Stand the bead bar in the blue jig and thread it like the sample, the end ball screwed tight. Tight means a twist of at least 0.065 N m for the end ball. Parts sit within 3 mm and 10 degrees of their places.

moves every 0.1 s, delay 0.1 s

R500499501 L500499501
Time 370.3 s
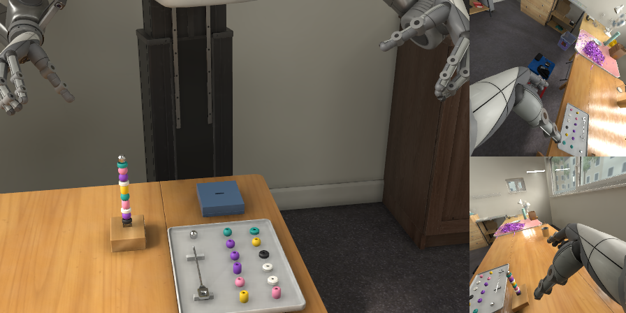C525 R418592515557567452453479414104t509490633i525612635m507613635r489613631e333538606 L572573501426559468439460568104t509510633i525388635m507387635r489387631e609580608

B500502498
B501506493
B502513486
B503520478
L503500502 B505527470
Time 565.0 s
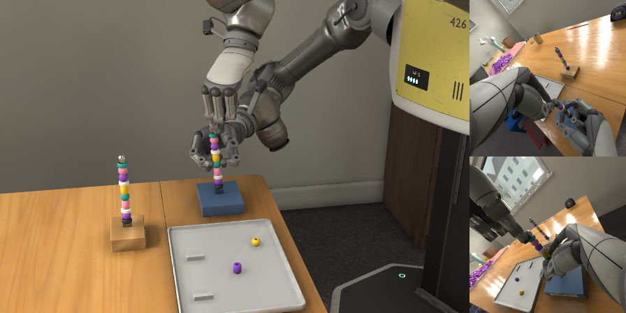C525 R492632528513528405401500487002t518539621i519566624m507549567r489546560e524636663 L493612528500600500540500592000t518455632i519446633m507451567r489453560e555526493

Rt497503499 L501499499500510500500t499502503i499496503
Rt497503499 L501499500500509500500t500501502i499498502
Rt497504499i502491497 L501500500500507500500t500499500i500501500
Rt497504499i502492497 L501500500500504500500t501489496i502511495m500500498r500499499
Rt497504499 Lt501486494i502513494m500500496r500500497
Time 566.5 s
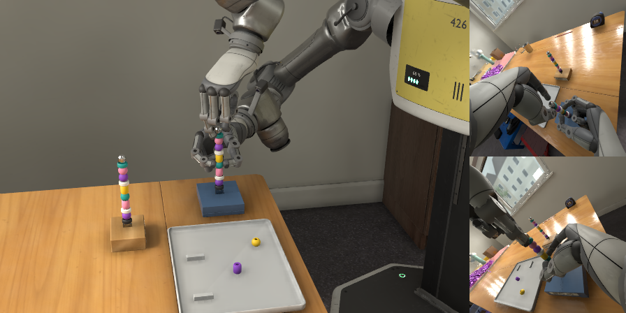C525 R493632527513528405401500486003t517537622i520563623m507549567r489546560e524636663 L493612528499600500554500584014t515470634i517428635m506453580r489457571e557524489

Rt497507498
Rt497507498i500494498
Rt497507498
Rt497507498
Rt497507498i501494497
Rt497507498
Rt497506498 L501499501
Rt497507498 L499499502
Rt497507498 L499499503
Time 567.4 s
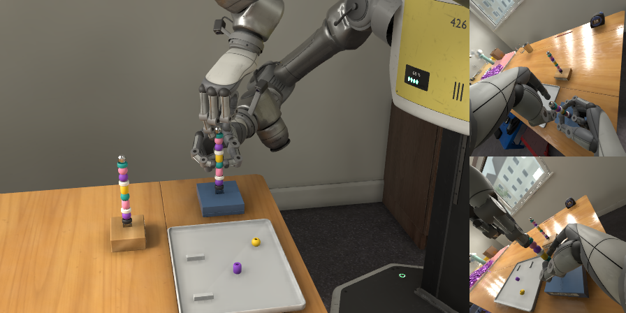C525 R493632527513528405401500487003t517536622i519563623m507549567r489546560e524636663 L493612528500600500554500584016t515472634i517427636m506453581r489457571e557524490

Rt497507498
Rt497507498
Rt497507498
Rt497507497
Rt497507497 Lt500502500i500498500
Rt497507498
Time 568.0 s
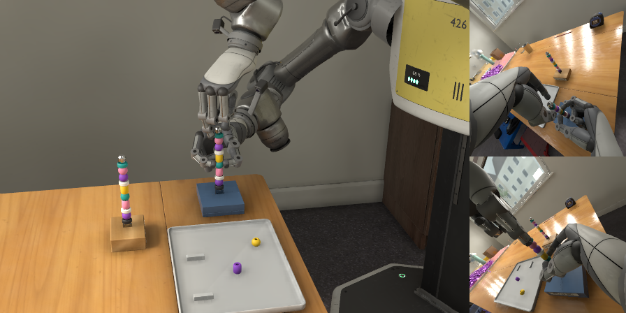C525 R493632527513528405401500487003t517537622i519563623m507549567r489546560e524636663 L492612529500600500554500584016t515472634i517427636m506453581r489457571e557524490

Rt497506498
Rt497506498 Li499499500
Rt497506498
Rt497507498 L501497499
Rt497507498 L501490499
Rt497507498 L502480500
Rt497507498 L502476500
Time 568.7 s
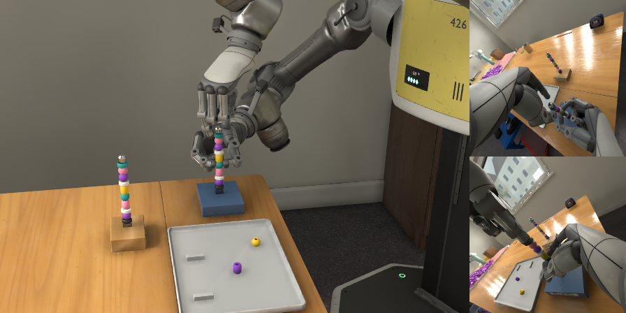C525 R493632527513528405401500487003t517536622i519563623m507549567r489546560e524636663 L492610528500600500554500584018t515473634i516425636m506453581r489457571e558522490

Rt497507498 L501477500
Rt497507498 L501484500
Rt497507498
Rt497507498
Rt497507498
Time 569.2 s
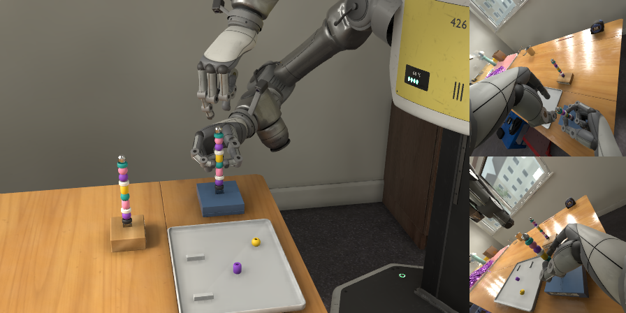C525 R493632527513528405401500487003t517536622i519563623m507549567r489546560e524636663 L492602529499600500554500584018t515473634i516425636m506453581r489457571e559519489

Rt497507498 L501499499
R501499499t497507498
R501499498t497507498
Rt497507498
Rt497507498
Rt497507498
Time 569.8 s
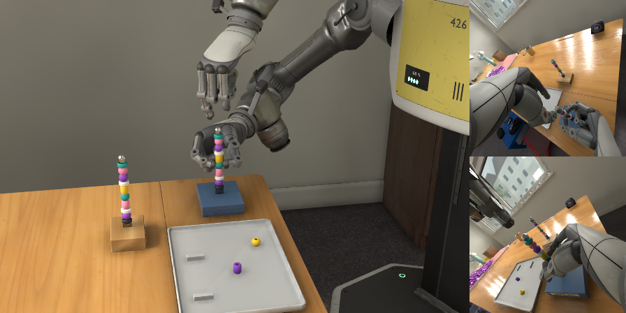C525 R493632527513528405401500487003t517536622i519563623m507549567r489546560e524636662 L492602528500600500554500584018t515473634i516425636m506453581r489457571e559519489

Rt497507498
Rt497507497
Rt497507497
R502499500t497507498
Rt497507498
Rt497507498
Rt497507498
R501499500t497507498
Rt497506498
Rt499503499i501497499 Lt499504500i500496500
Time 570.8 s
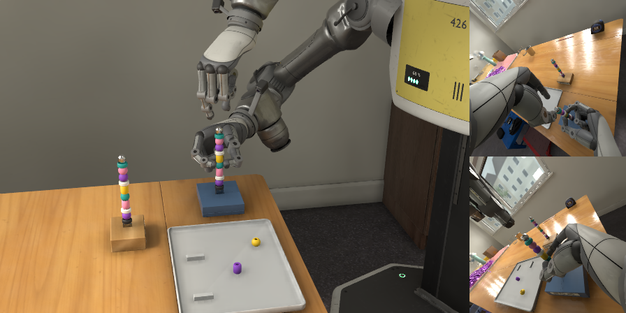C525 R493632527513528405401500487003t517536622i519563623m507549567r489546560e524636662 L492602528500600500554500584018t515473634i516425636m506453581r489457571e559519489

Rt500500499i500500501 Lt499507500i500493500
Rt500499500i500501500 Lt499507500i500492500
Lt499505500i500495500
Rt500499500i500501499
Rt500498500i500502500
Rt499494500i499506500m500500501r500499501
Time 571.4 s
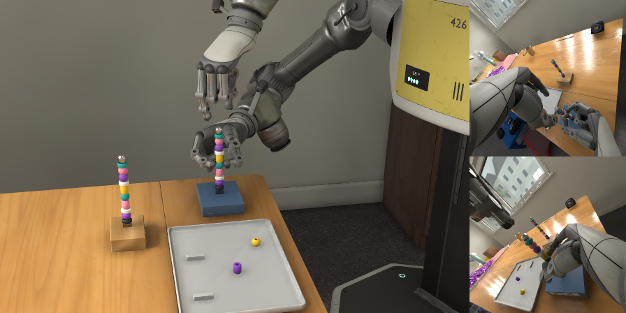C525 R493632527513528405401500487006t517535622i519565624m507549567r489546560e524636662 L492602528500600500554500584030t513481634i517417636m506453581r489457571e559519489

Rt499491500i499509500m500499506r500498505
Rt498490500i498510500m500498508r500499507
Rt499494500i499507500m500498508r500500507
Rm500500506r500499506
Rm500500505
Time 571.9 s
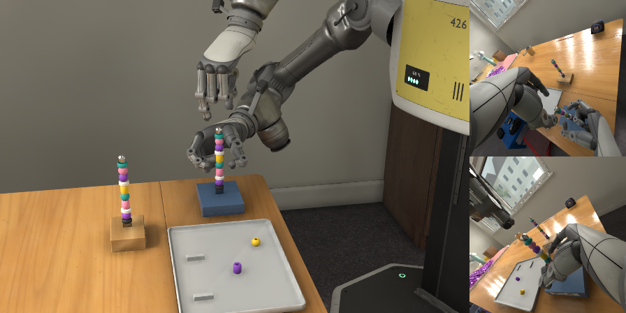C525 R493632527513528405401500487021t515524622i517577624m507547576r489545567e524636662 L492602528500600500554500584030t513481634i517417636m506453581r489457571e559519489

Rr500499503 L506498493501497502500
L514496482503492506500
R501499508e503495509 L521494472504487509500
R499499521e509488522 L524494468504484510500
R491492530502500501500e502474530 L525494469504483510500
